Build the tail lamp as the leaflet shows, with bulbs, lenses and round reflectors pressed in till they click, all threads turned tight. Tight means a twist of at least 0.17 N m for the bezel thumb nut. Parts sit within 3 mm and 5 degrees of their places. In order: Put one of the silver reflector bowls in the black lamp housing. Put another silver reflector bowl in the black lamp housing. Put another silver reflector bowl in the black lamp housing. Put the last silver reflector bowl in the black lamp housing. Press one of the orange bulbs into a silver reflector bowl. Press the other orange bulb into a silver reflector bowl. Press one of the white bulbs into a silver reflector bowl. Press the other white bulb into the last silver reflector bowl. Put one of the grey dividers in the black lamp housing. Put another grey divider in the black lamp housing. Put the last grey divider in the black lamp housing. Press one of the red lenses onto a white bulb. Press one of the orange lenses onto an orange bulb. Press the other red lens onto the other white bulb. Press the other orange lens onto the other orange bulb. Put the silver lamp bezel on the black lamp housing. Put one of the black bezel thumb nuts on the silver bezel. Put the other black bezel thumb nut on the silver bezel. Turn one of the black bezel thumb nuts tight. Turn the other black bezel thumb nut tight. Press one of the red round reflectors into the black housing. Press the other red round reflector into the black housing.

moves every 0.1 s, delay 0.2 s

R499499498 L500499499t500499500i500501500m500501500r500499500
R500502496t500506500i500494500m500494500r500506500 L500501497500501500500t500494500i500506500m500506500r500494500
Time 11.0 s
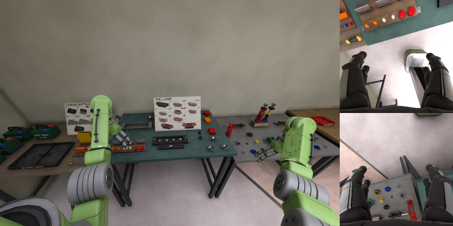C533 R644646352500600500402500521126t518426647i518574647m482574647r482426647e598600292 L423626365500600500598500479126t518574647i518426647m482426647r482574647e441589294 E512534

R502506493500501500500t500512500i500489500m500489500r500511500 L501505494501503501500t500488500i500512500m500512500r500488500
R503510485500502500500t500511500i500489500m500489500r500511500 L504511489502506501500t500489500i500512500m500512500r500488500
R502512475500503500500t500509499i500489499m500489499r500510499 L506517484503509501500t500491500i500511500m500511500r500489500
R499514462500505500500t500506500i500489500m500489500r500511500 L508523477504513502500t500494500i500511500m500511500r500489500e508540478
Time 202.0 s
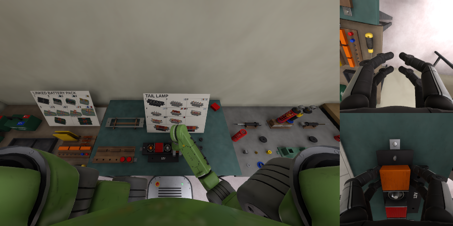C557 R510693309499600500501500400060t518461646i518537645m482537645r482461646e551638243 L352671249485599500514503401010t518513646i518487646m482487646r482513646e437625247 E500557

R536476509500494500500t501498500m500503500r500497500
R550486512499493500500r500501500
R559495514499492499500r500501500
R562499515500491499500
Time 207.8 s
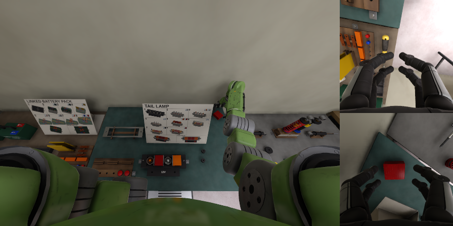C557 R598686376501600498558498418077t519453646i518546647m482546646r482453646e571611306 L352671249485599500514503401010t518513646i518487646m482487646r482513646e437625246 E500557

R495517500
R496520499501500501500
R498515499502500501500
R500507499
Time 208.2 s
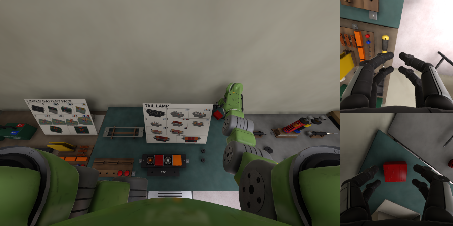C557 R596691377500600498558498418077t519453646i518546647m482546646r482453646e570612306 L352671249485599500514503401010t518513646i518487646m482487646r482513646e437625246 E500557

R500503498
hold
hold
hold
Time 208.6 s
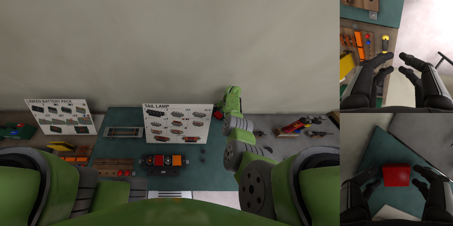C557 R596696376500600500558500418077t519453646i518546647m482546646r482453646e571613306 L352671249485599500514503401010t518513646i518487646m482487646r482513646e437625246 E500557

Rt500503500i500497500m500497500r500503500
Rt500509500i500492500m500491500r500509500
Rt500513500i500488500m500488500r500512500
R500499499t500512500i500488500m500488500r500512500
Rt500504500i500494499m500494499r500506499
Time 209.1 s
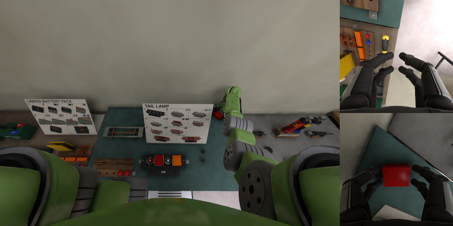C557 R596696376500600500558500418066t519459646i518541647m482541646r482458646e571613306 L352671249485599500514503401010t518513646i518487646m482487646r482513646e437625246 E500557

Rt500513498i500479496m500479496r500520496
Rt500524493i500464488m500465488r500535489
Rt500529491i500459485m500459485r500541485
Rm500461485
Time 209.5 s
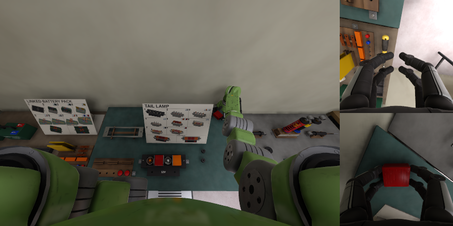C557 R596696377500600500558500418054t519465646i518535646m482534646r482464646e571613306 L352671249485599500514503401010t518513646i518487646m482487646r482513646e437625246 E500557

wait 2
R500494499500504500500
R500487499500509500500
R500478499500515500500
R500471499500522500500
R500466499500526500500
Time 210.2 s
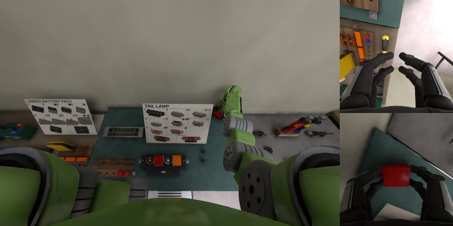C557 R596694376500600500554500416054t519465646i518535646m482534646r482465646e570613305 L352671249485599500514503401010t518513646i518487646m482487646r482513646e437625246 E500557

R499465498499527500500
R496472497499523500500
R493482496500517500500
R493492496500510501500
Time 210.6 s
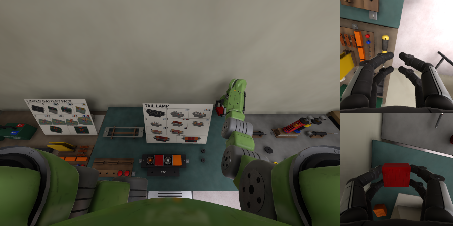C557 R596680376500600500518500402054t519465646i518535646m482534646r482465646e570613304 L352671249485599500514503401010t518513646i518487646m482487646r482513646e437625246 E500557

R495497497499505500500
R498499498499502500500
hold
hold
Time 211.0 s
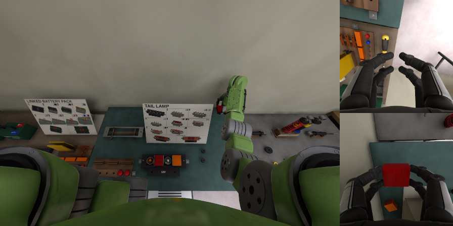C557 R593675375500600500501500400054t519465646i518535646m482534646r482465646e568614302 L352671249485599500514503401010t518513646i518487646m482487646r482513646e437625246 E500557

hold
hold
R497491499501499500500
R495482499502499500500
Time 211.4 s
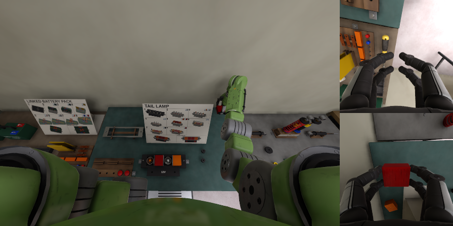C557 R593675375500600500500500400054t519465646i518535646m482534646r482465646e568614302 L352671249485599500514503401010t518513646i518487646m482487646r482513646e437625246 E500557

R492473499504499499500
R490465499505499499500
R485453498506499499500
R481443496507498499500
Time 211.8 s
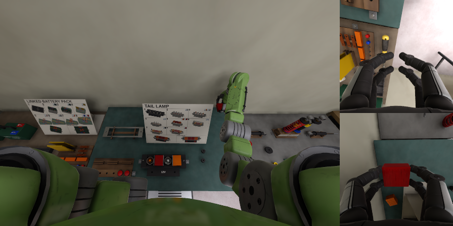C557 R591668375500600503501503400054t519465646i518535646m482534646r482465646e566614300 L352671249485599500514502401010t518513646i518487646m482487646r482513646e437625246 E500557

R477438493509498499500
R473436490510498499500
R469439484511497499500
R467444479513497500500
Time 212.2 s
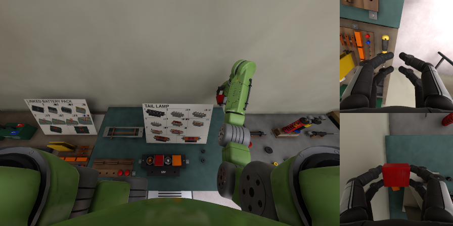C557 R583645374502599515504515401054t519465646i518535646m482534646r482465646e562611295 L352671249485599500514502401010t518513646i518487646m482487646r482513646e437625246 E500557

R465455473514497501500e485497466 Le500501500
R465467467514497501500
R463481461513498502500
R461494456512498503500
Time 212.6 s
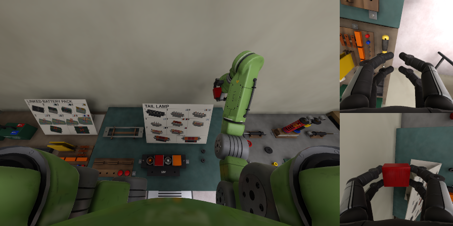C557 R567620365502593537508537408053t519465646i518535646m482534646r482465646e556609284 L352672249485599500514502401010t518513646i518487646m482487646r482513646e437626246 E500557

R459507452510498503500
R457516449506499503500
R456524449
R457530452496500502500
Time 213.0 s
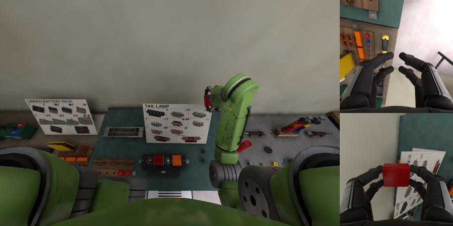C557 R550618346499584554509554416053t519465646i518535646m482534646r482465646e550620263 L352672249485599500514502401010t518513646i518487646m482487646r482513646e437626247 E500557

R460536455492501502500
R461540457489501501500
R462544459487501501500
R463546461485501501500
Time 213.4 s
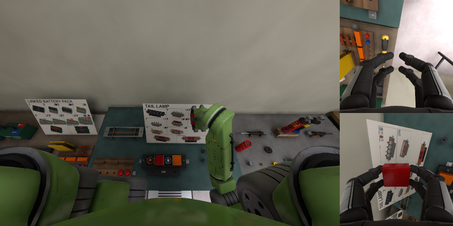C556 R533629328497586551507551414053t519465646i518535646m482534646r482465646e550628242 L352672249485599500514503401010t518513646i518487646m482487646r482513646e437626247 E500557

R464548462484502500500
R464549463483502500500
R465549464483502500500
R468547466484502500500
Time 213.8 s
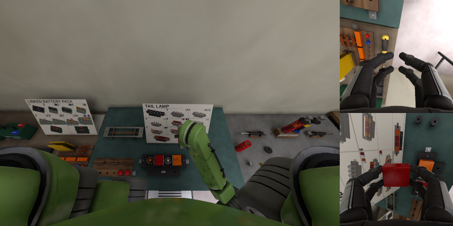C557 R515651308499595530504530405053t519465646i518535646m482534646r482465646e556630237 L352672249485599500514503401010t518513646i518487646m482487646r482513646e437626247 E500557

R472544470486502500500
R477540475489501501500
R483534481491501501500
R488527486493501500500
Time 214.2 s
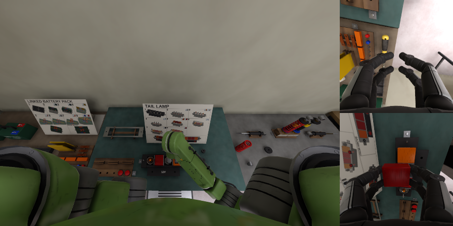C557 R502671294500600509501509400053t519465646i518535646m482534646r482465646e556634240 L352672249485599500514503401010t518513646i518487646m482487646r482513646e437626247 E500557

R493520492
R497513496
R500506498499500501500
hold
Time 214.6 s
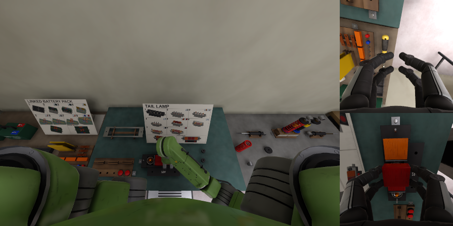C557 R497681289501600501501501400053t519465646i518535646m482534646r482465646e555638242 L352672249485599500514503401010t518513646i518487646m482487646r482513646e437626247 E500557

R501500500
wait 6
R502500500
hold
R501500500
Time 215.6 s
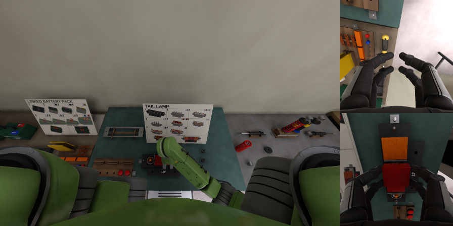C557 R496682289500600501501501400053t519465646i518535646m482534646r482465646e555638242 L352672249485599500514503401010t518513646i518487646m482487646r482513646e437626247 E500557

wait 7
R501500500
R501501501500500497500
R501501501500500494500
R501501500500499493500
